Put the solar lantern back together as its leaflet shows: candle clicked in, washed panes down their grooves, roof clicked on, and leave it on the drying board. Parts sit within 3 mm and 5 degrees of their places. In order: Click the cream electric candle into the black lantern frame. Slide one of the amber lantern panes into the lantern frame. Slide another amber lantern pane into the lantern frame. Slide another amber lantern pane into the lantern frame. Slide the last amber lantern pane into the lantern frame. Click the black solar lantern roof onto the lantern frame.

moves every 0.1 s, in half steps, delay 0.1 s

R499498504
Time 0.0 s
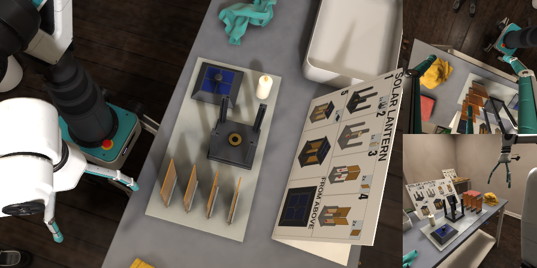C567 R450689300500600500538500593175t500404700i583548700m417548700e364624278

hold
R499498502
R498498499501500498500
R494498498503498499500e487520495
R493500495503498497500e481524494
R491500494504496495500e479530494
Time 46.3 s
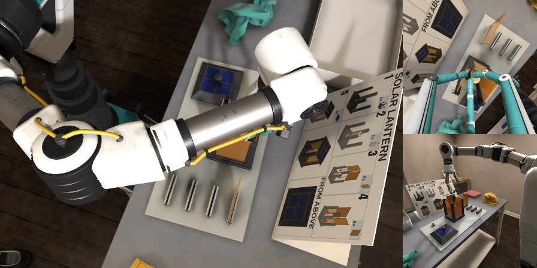C567 R535705340499600501404498527015t500485699i512507698m490508699e458637297

R454504374498498499500
R458514390498498499500
R468530418
R479542446
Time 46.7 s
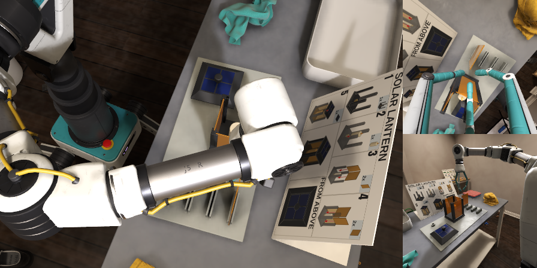C567 R528705320499600500403499526029t500479699i518511699m482511699e445638285

R489542474
R495530491
R498516499
hold
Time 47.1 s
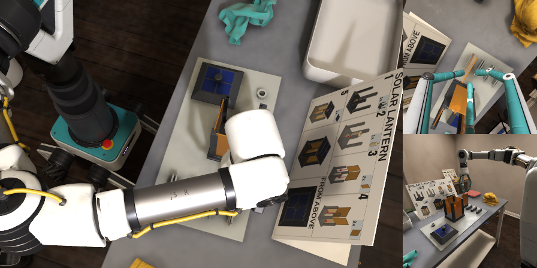C567 R525712310499600500403499525029t500479699i518511699m482511699e441641281

hold
hold
R499510502t500501500i498499500m502499500
R500522500t500504500i496498500m504498500
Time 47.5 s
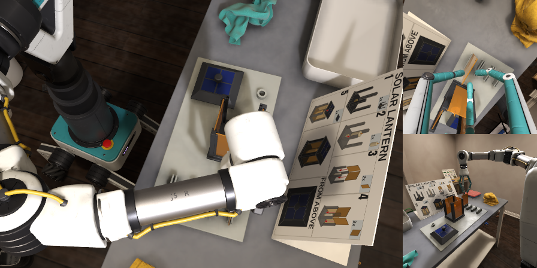C567 R525713310499600500403500525029t500479699i518511699m482511699e441642281

R501536498
R500540500501498498500t500504500i496497500m504498500
R499534502t500504500i496497500m504498500
R499524502i496497500m504498500
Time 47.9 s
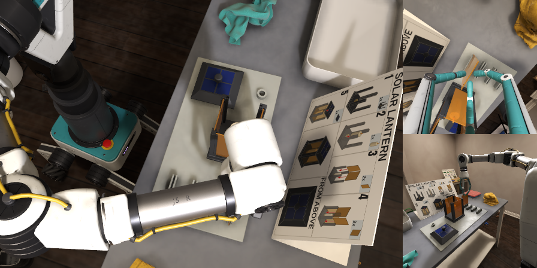C567 R525719309499600500403499525021t500483699i514509699m486509699e441644281

Rt500504500i496498500m504498500
Rt500504500i496498500m504497500
Ri496498500m504497500
Rt500504500i496498500m504497500
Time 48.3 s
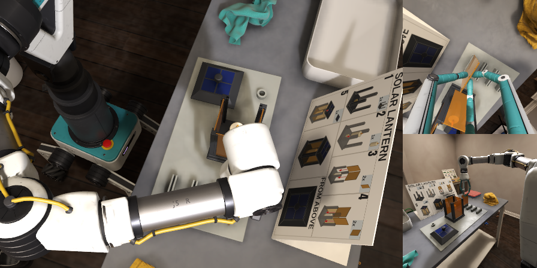C567 R525722309500600500403500524010t500488699i509505699m491506699e441646280

Rt500504500i496498500m504498500
Rt500499500i496497500m504498500
Rt500501500i499499500m501499500
Rt500507497i491494496m509494496
Rt500515494i483490491m517490491
Rt500520492i476486487m524486487
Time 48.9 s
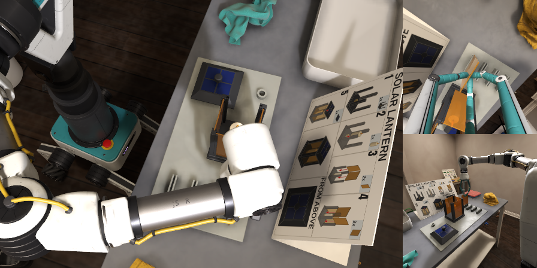C567 R525722309500600500403500524002t500490699i505503700m495503700e441646280

R499490504t500518493
R499474504i478487488m522487488
R499444504
R499408504
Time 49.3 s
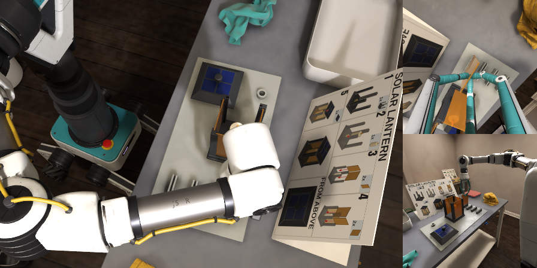C567 R525721309500600500403500524000t500492698i504503699m496503699e441646280

R499378504500494500500
R497358507499482502500e504440523
R500352515499460502500
R500354528499436502500
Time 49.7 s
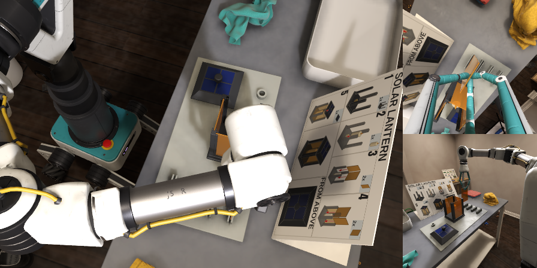C567 R525703309500600501402500521000t500492698i504503699m496503699e440638282

R503370551499420502500
R505392578499412502500
R508424604497408501500
R510458625497406501500
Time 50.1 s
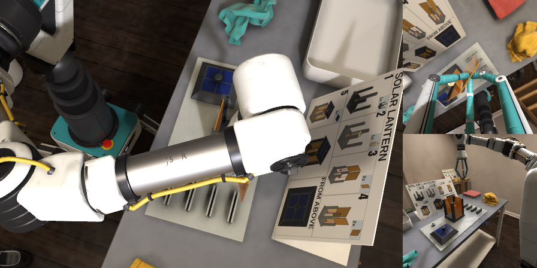C567 R526680316499600500402499479000t500492698i504503699m496503699e444629289

R510482636499406502500
R511494640499408502500e552496553
R511498640502410501500e550492557
R508498635500412500500e550496559
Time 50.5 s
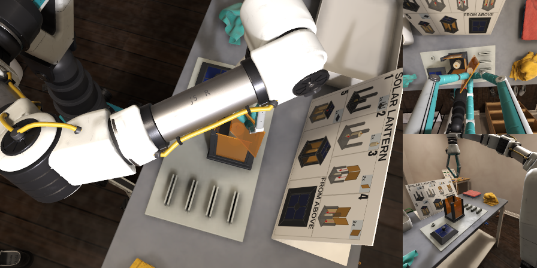C567 R528675335499600499424498435000t500492698i504503699m496503699e453626299

R507502621500424500500e547502555
R506508604500444500500e542510547
R504512575502464501500e530508533
R502516548
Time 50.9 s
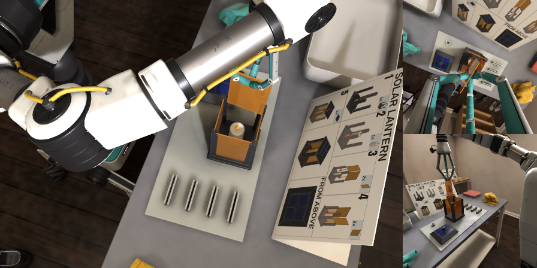C567 R530676357499600498464498407000t500492698i504503699m496503699e462625309

R499514523
R500510511500498500500
R499502504
hold
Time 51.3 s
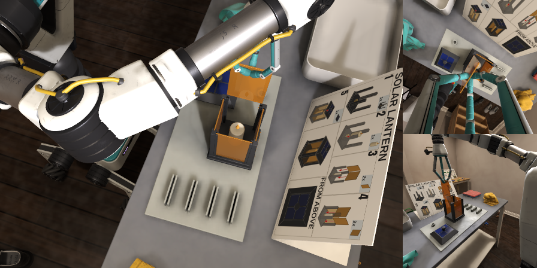C567 R530679365499600498475498403000t500492698i504503699m496503699e464626311

hold
R499500502
R499504502501500498500
R497508501
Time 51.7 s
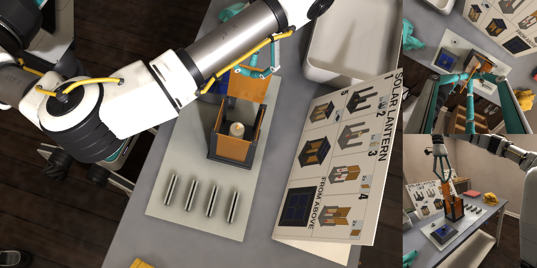C567 R530679365499600498475498403000t500492698i504503699m496503699e464626311

R497510501
R497508503501500498500
R499508504
R499506504
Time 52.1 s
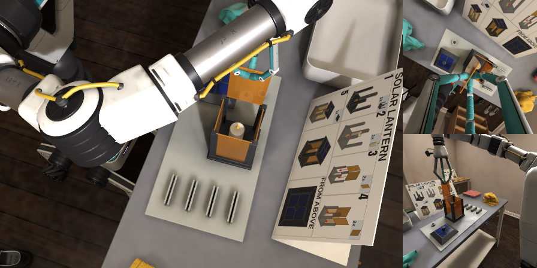C567 R530681365500600499475499403000t500492698i504503699m496503699e464627310

R499506504
R499508504
R499506504
hold
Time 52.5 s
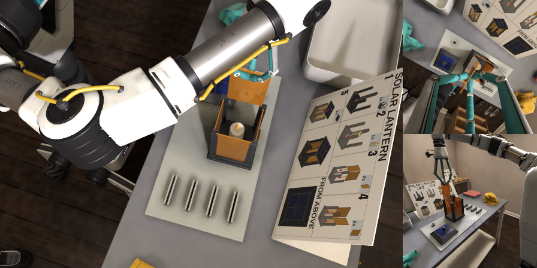C567 R530683365500600499475499403000t500492698i504503699m496503699e464628309

hold
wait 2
R499510504
R499526504
R499554504
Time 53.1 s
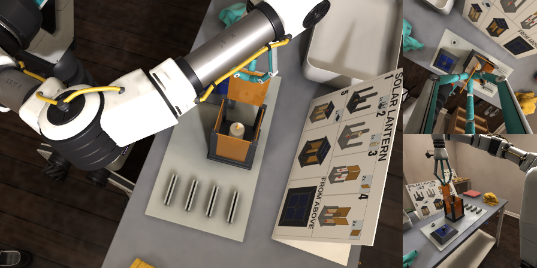C567 R530684365500600499475499403000t500492698i504503699m496503699e464628309

R499576502
R497594501
R497600501
R497596503
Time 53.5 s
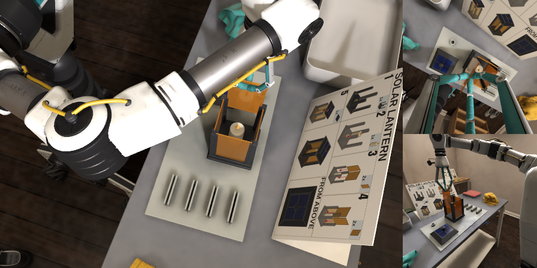C567 R530695365500600499475499403000t500492698i504503699m496503699e465634307

R498584506
R499568504
R497554503
R499538502
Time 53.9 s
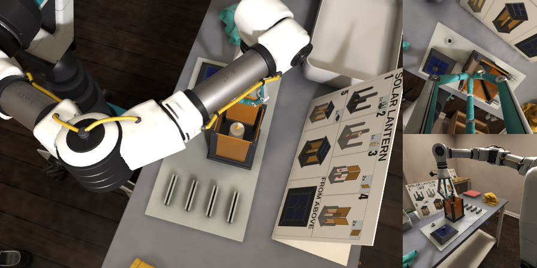C567 R530711365500600499475499403000t500492698i504503699m496503699e466642305

R499524502
R499510504
hold
hold
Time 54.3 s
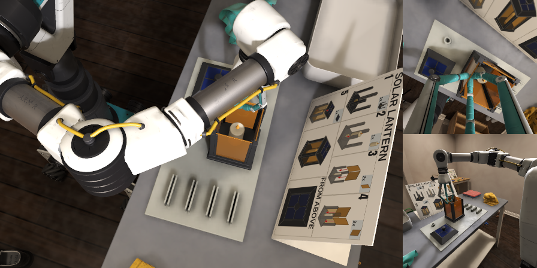C567 R530717365500600499475499403000t500492698i504503699m496503699e466645304

hold
Rt500513495i483490492m517490492
R499494502498500499500t500504499i494497498m506497498
R499482502t500499500i501500500m499500500
R498464506t500499500i501500500m499500500e498478506
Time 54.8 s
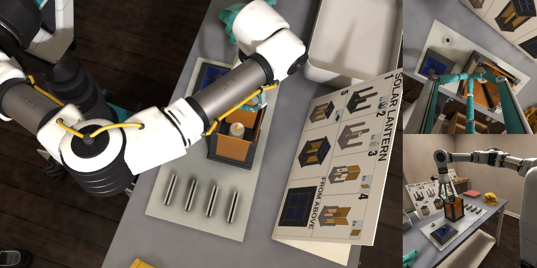C567 R530717365500600499475499403000t500492698i504503699m496503699e466645304

R492440520500502500500t500498499i501501499m499501499
R481426542500508500500t500498499i502501499m498501499
R468438580500520500500t500494500i506503499m493503499
R453462617502530501500t500488501i512503499m486503500
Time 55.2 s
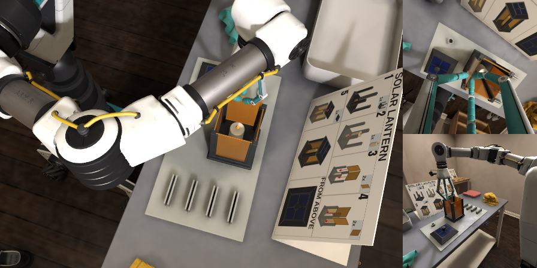C567 R529707368501600498472498404011t500489698i509510700m494510699e466640306

R443486641502536501500t500484501i517504499m479504500
R443508641502538501500t500482501i518508500m481508501
R450544618502540501500t500486501
R459578591502540501500t500493500i505504500m495503500e530522542
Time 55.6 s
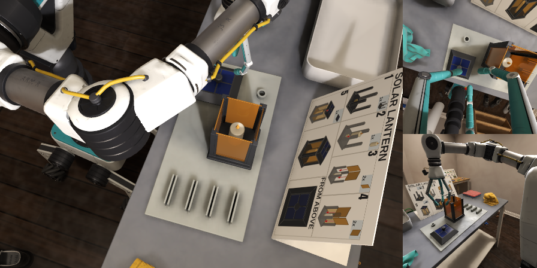C567 R520705391500600499453499412050t500469699i528515699m472515699e471635316

R473606556502538501500t500498500m499501500e524536525
R487612527503534499500
R494600509503526499500
R497582503503518499500
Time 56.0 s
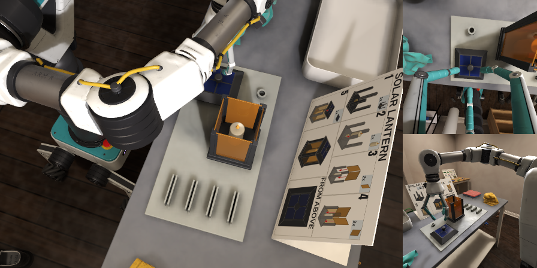C567 R516723400500600500435500424057t500465699i530518699m470517699e475640321

R497560503500510500500
R499538504
R499520504
hold
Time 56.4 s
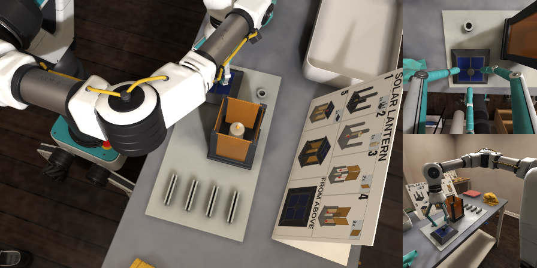C567 R515733400500600500430500428057t500465699i530518699m470517699e477646321

hold
R499498502
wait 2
R499508502t500505500i496498500m505498500
R500520500t500511500i491495500m510495500
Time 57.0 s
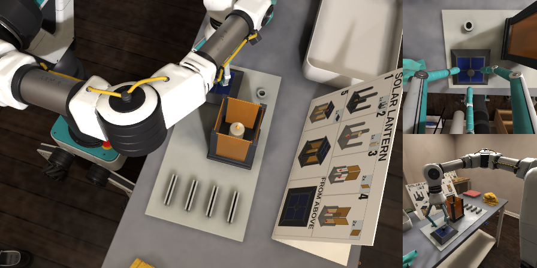C567 R516734400500600500430500428057t500465699i530518699m470517699e477646321

R500534500t500512500i490494500m510494500
R501538498t500512500i491494500m510494500
R500532500t500512500i491494500m510494500
R497522501t500505500i491495500m504498500
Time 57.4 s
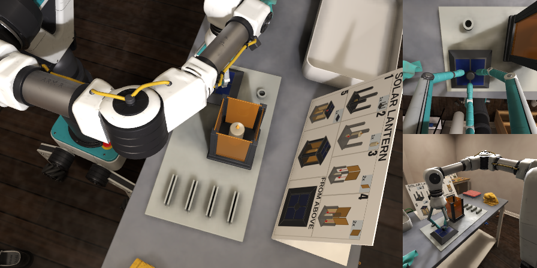C567 R516739399500600500430500428030t500480699i519511699m482511699e477649321

Rt500505500i496498500m504498500
Rt500501500i500501500m501499500
Rt500514495i485492494m517490494
R499500502t500526489i470482485m531482485
Rt500526489i468481485m531482485
Ri470482485
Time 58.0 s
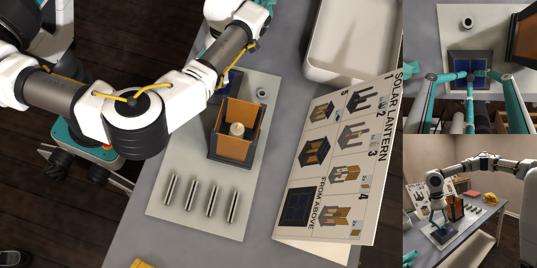C567 R516741399500600500430500428018t500485699i514508699m487508699e478651321

Ri470481485m530483485
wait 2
R499484502
R499464502
R499426502
R499392504i470480485m530482485
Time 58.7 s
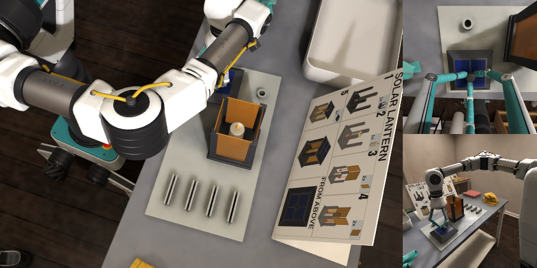C567 R516740399500600500430500428017t500487698i514508699m488508699e477650321

R497364501t500525490i468479483m533481483
R499350497t500529488i463477480m537479480
R503344488t500532486i459475477m540476477e474426496
R506350474t500533485i457474475m542475475e468428489
